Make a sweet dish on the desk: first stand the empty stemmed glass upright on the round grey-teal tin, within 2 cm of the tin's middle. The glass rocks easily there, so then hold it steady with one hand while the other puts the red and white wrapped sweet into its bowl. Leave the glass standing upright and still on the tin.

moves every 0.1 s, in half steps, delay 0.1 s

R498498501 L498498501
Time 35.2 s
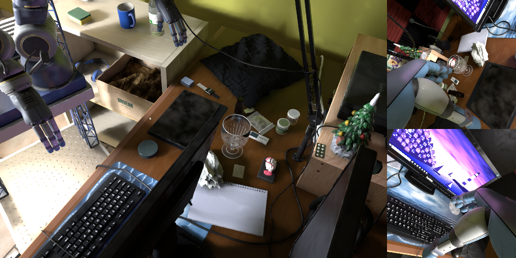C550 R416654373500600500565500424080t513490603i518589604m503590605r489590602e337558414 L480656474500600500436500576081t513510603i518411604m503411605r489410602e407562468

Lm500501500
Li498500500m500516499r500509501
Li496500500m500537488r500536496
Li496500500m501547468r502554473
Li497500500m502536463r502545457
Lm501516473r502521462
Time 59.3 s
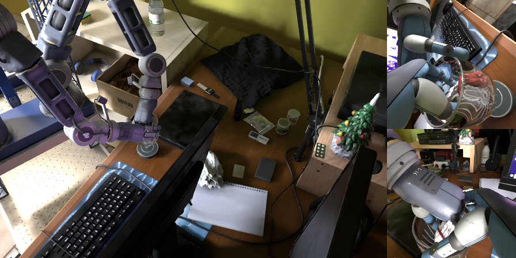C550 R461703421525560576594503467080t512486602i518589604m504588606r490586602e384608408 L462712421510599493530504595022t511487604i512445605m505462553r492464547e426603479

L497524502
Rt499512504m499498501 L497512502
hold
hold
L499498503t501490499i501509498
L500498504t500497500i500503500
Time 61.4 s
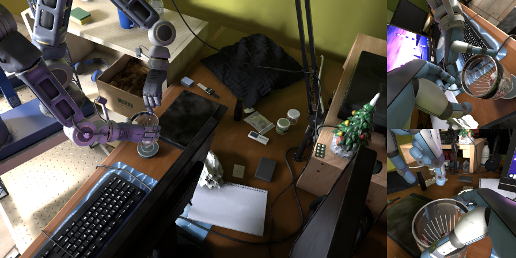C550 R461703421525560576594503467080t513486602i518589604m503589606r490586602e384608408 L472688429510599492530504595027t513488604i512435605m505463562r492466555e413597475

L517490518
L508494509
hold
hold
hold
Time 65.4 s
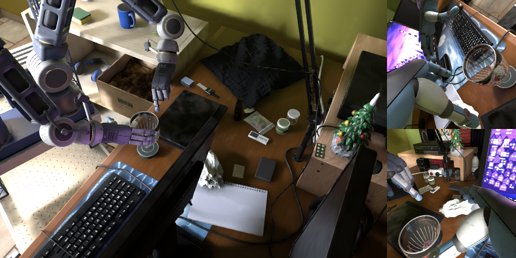C550 R456685405525560576594503466080t513469589i518610590m504610591r490611588e370600403 L477686433510599492530504595055t512507604i513415605m505463562r492466555e416598477

hold
hold
hold
hold
hold
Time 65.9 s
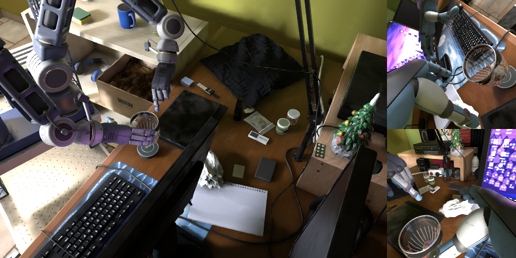C550 R456685405525560576594503466080t513469589i518610590m504610591r490611588e370600403 L477686433510599492530504595055t512507604i513415605m505463562r492466555e416598477

done
